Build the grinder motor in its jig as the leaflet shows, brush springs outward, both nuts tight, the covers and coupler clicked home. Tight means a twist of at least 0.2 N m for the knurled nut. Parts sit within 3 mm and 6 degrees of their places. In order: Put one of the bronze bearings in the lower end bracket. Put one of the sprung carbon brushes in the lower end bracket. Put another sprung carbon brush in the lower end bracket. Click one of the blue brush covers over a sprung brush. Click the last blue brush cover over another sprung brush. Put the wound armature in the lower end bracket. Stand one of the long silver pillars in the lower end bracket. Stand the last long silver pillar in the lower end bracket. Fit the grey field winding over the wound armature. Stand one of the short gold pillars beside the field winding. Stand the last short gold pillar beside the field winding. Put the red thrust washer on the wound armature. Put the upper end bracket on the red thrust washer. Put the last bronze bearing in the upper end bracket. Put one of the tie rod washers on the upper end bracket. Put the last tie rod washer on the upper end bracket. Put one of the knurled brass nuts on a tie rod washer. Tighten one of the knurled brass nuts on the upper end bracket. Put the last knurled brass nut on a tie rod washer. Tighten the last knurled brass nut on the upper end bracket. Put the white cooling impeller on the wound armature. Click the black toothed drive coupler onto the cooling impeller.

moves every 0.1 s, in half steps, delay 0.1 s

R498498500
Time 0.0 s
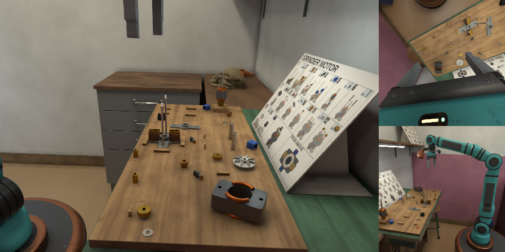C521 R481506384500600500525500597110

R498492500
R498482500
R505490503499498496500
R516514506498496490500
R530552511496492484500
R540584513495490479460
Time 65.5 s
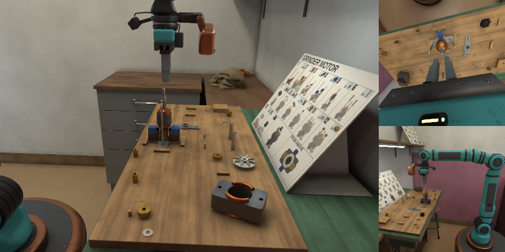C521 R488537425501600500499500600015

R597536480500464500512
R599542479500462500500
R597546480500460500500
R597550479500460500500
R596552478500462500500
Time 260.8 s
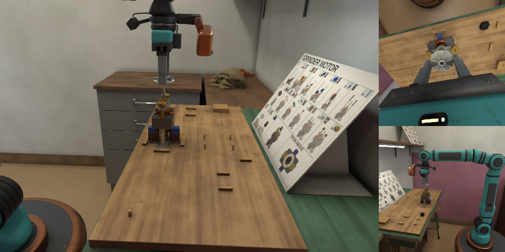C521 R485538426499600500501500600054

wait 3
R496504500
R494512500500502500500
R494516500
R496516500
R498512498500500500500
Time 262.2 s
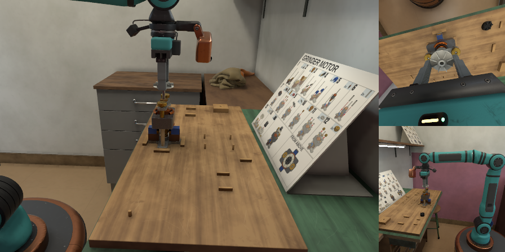C521 R485542426499600500502500600054

R496520500
R496530500
R498530500
R498524500
R498514498
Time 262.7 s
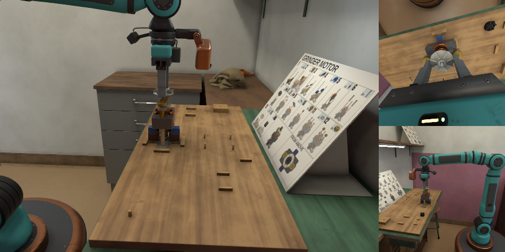C521 R485547426499600500502500600054

R498506498
hold
hold
R498498500500500500510
hold
hold
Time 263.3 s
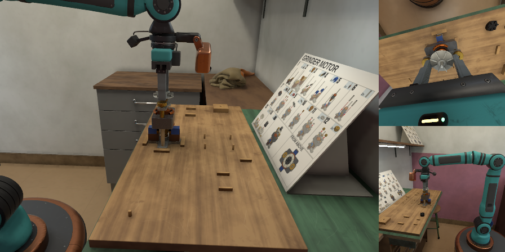C521 R485549426499600500502500600059

hold
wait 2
R498484500
R498466500
R496440504
R494428514
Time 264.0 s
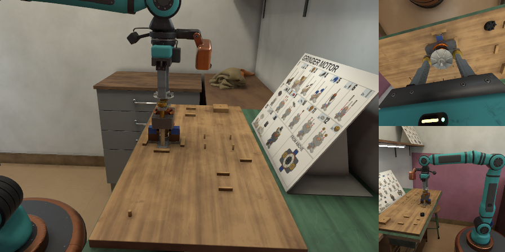C521 R485545426499600500502500600064

R491446542
R488478572
R486516594
R484542602500498500483
R482560602
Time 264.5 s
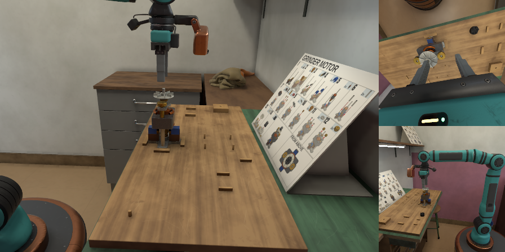C521 R483539439499600500502500600064

R482570600
R484578596
R483582594502500498500
R485586588
R485586580
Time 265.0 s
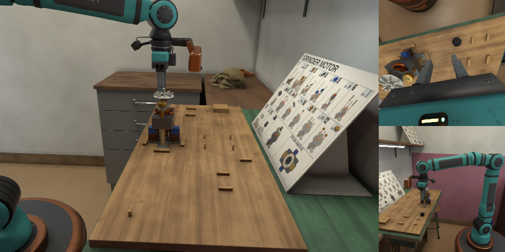C521 R479556462499600499501501600047

R489582564
R491572548
R494554528
R496536514
hold
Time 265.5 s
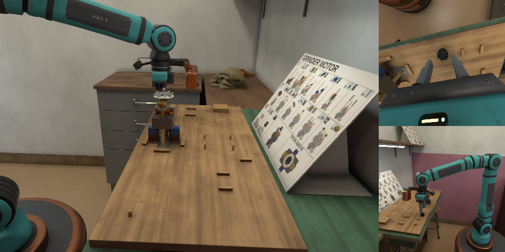C521 R478572474500600500501500600047

R498504500
hold
R498498498
hold
R498500498
R498510498
R500522498
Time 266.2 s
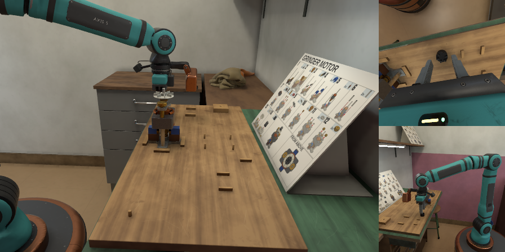C521 R478574474500600500501500600047

R500532498
R500536498
R500528498
R498518498
R498510498
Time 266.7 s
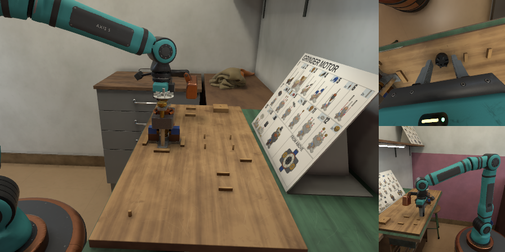C521 R478581474500600500501500600047

hold
R498502500
hold
R498498500500500500472
hold
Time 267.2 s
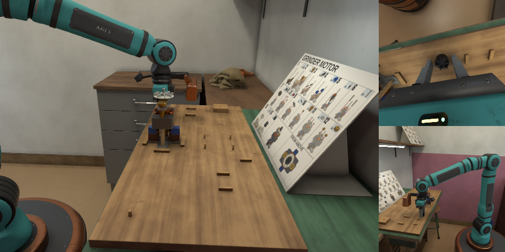C521 R478583474500600500501500600047

hold
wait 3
R498482498
R498466494
R500436484
R502414470
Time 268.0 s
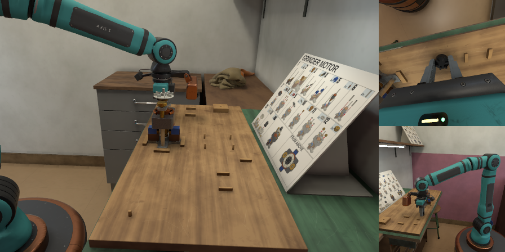C521 R478580474500600500501500600031

R505400452
R505398436
R507404424498500500500
R509406418
R509412414
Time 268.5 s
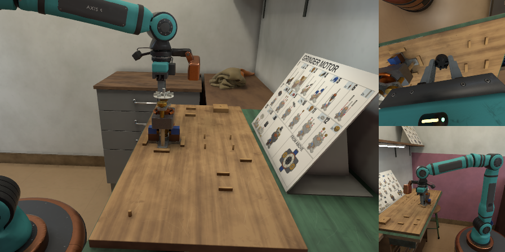C521 R480560463500600500501500600031

R511416410
R511420406
R511426402
R509434402
R509446406
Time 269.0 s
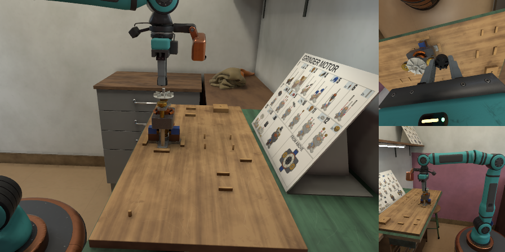C521 R482542443500600500501500600031

R509470420
R505492438
R504512464
R500518484
hold
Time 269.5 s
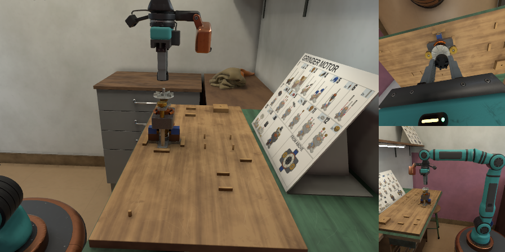C521 R484536427500600500501500600031

hold
R498498500
hold
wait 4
R498504500
R498512500
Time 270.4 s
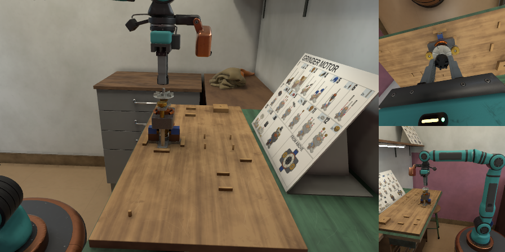C521 R484538426500600499501501600031

R498516500502500500500
R498516500
R498512498
R498508498
hold
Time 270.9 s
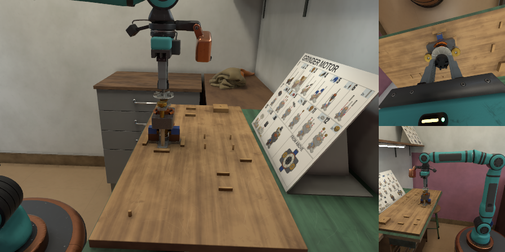C521 R485542426500600500501500600031

R498500500
hold
hold
R498504500
R498510500
R498514500
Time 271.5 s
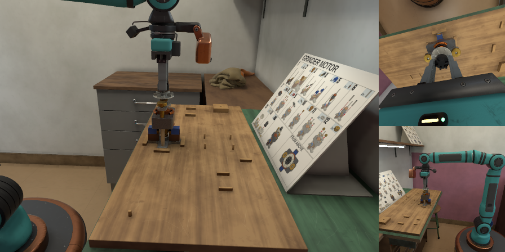C521 R485543426500600500501500600031

R498512500
R498512500
R498516500
R498518500
R498518500
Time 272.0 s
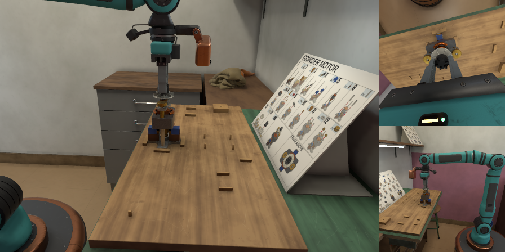C521 R485544426500600500501500600031

R498518500
R498516500
R498510500
R498502500
R496496500
R496492500
hold
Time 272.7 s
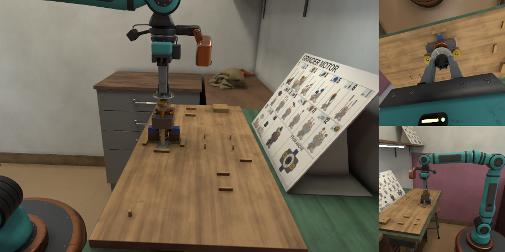C521 R485544426500600500501500600031

hold
hold
R498498500
hold
hold
hold
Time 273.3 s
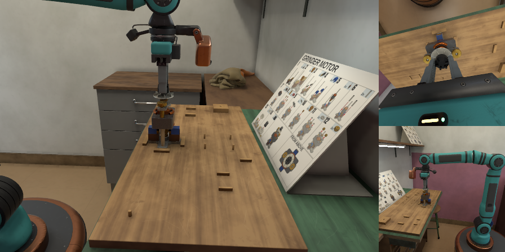C521 R485544426500600500501500600031

R496496498500500500510
R496496498500500500508
hold
R498498500
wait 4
R498482500
R498464500
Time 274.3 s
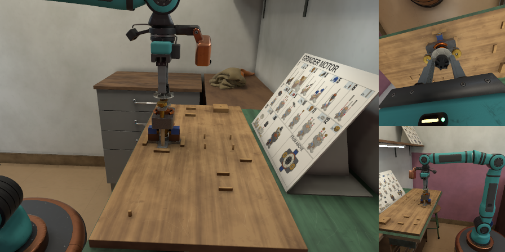C521 R484544426500600500501500600039

R488444500
R476430500
R456420501
R442416501500500500531
R438426501
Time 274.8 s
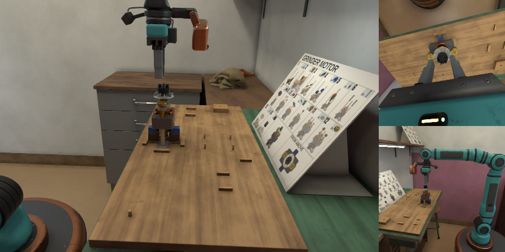C521 R481532426500600500501500600039

R444440501
R458464500
R470482498
hold
R492498500
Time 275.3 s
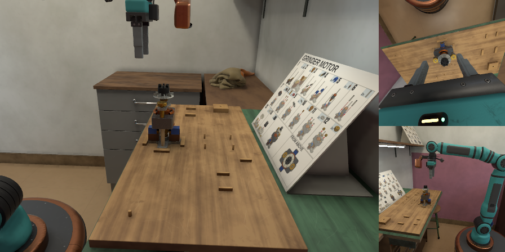C521 R470521427500600500501500600070

hold
hold
hold
hold
hold
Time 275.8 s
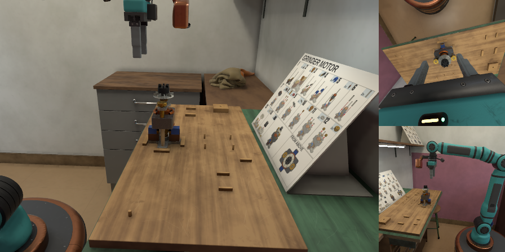C521 R470521427500600500501500600070

hold
hold
hold
hold
hold
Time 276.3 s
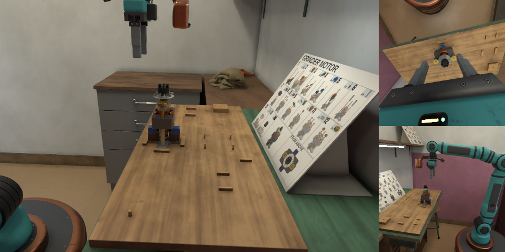C521 R470521427500600500501500600070

done
